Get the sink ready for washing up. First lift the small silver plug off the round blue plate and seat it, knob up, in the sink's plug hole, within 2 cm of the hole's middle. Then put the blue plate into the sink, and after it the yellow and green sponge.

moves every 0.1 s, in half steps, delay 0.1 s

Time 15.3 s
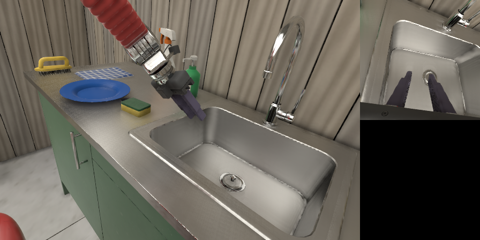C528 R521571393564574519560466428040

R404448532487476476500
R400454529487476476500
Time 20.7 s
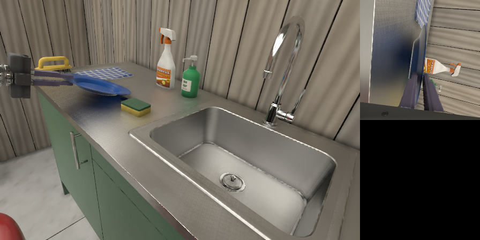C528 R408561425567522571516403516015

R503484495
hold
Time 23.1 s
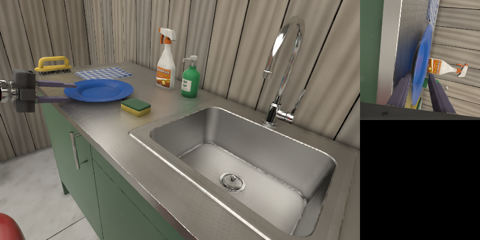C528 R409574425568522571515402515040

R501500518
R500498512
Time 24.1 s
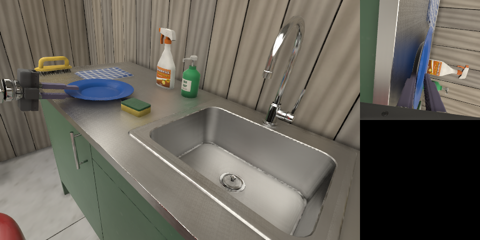C528 R409575428568522570515402516014

hold
hold
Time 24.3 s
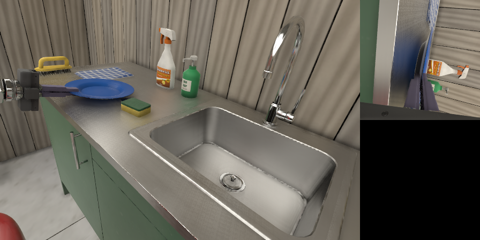C528 R409575428568522570515402516004

R500492500
R500474500
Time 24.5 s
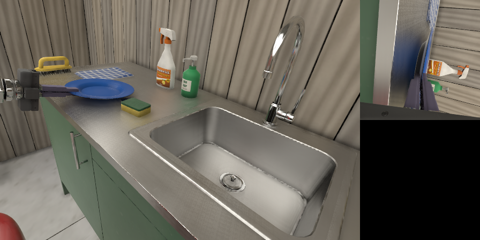C528 R409575428568522570515402516003

R502452498
R507434495
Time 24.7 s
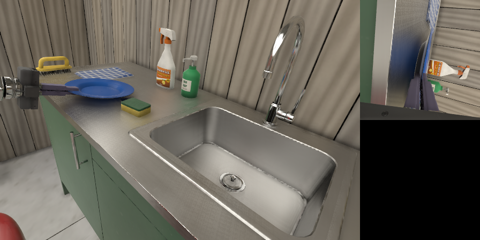C528 R409573428567524570517403518003

R512428490507500495500
R512438488
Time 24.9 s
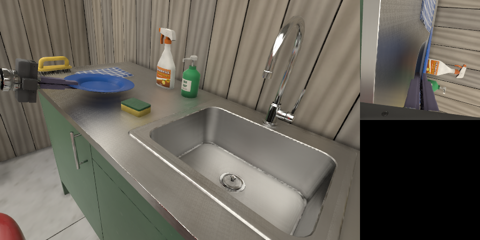C528 R410566427567524570517403517003

R510454490505500495500
R507476495
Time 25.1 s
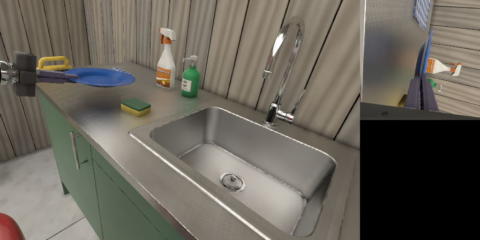C528 R411561426567523570516403517003

hold
hold
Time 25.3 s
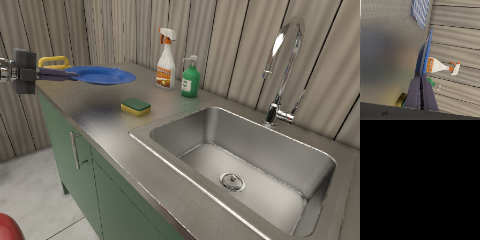C528 R412559426567523570516403517003

R528492489504508497500
R560488475504516499500
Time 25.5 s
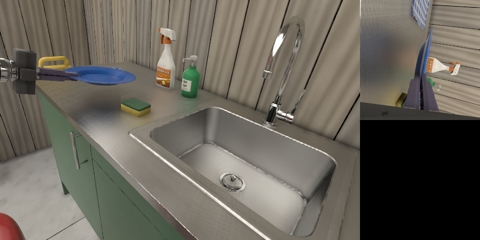C528 R414559425568523569517403517003

R593486463502524502500
R604484456502528502500
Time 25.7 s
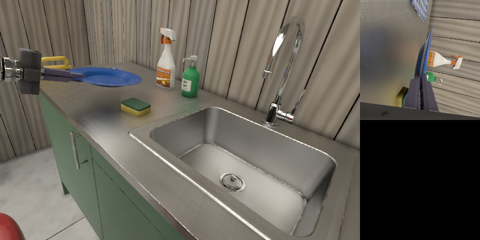C528 R420559422572525565519403516003

R615484452502532502500
R615484452502530502500
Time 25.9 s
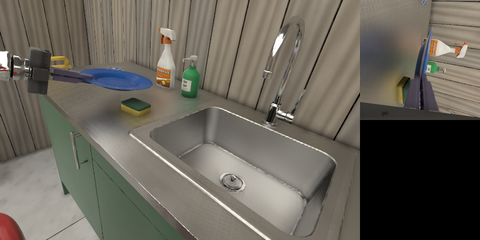C528 R431558417578527557523404514003

R613486453500530502500
R613484451500530502500
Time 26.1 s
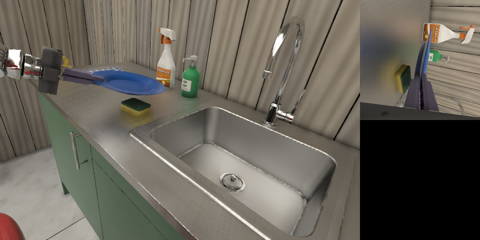C528 R443557413583529548526404512003

R613484451500532502500
R613484451500530502500
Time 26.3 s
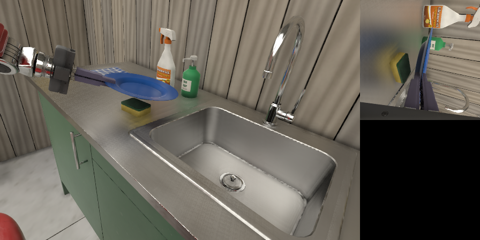C528 R457556406588533536531405510003

R611486451500530502500
R611486451500530500500
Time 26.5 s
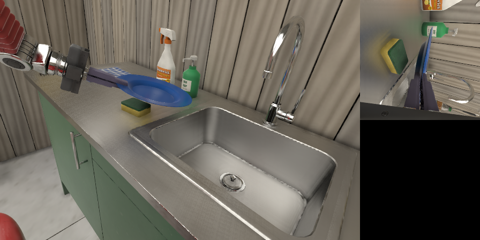C528 R466555402589535528534406508003

R609488453500530500500
R609492453498530500500
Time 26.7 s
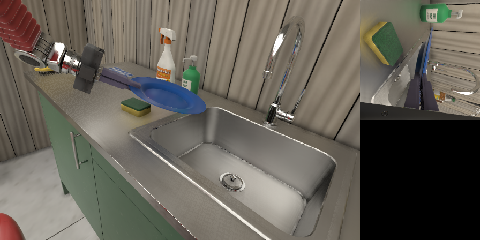C528 R477554397591537518537407504003

R611498453498532502500
R612502455498530502500
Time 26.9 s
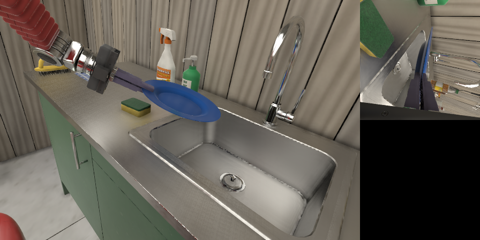C528 R488555392592539508540408501003

R610508457499524506500
R607514460502518510500
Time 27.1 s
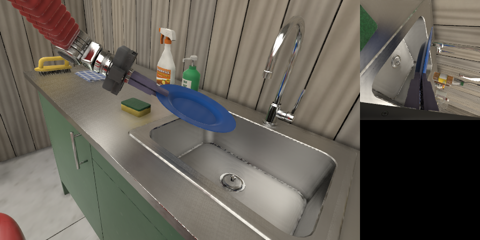C528 R499556387590543498542409497003

R605520464503514516500
R606526466503512516500
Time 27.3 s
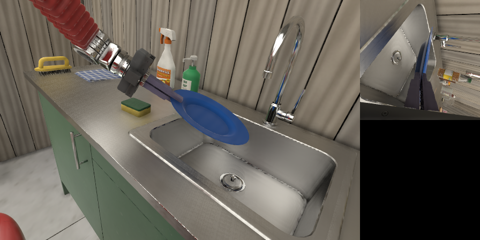C528 R513559382586551492550414493003

R606530468503510516500
R604534469503510516500
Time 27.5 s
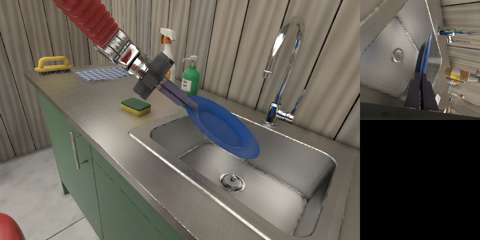C528 R521561379582556490555417491003

R602536469503512518500
R602538469503512518500
